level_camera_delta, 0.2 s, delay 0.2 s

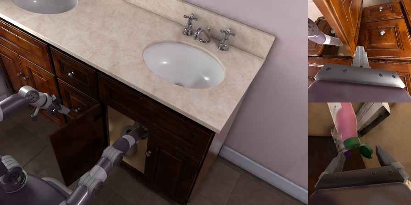R 197 1395 1016, 76 56 34, -28 -19 94, 94. L -346 1070 893, 49 81 33, -56 1 83, 0. Camera 1612, 6 74 67, 100 -8 0

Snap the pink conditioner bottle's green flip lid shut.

R509492485497498497501 L500500500
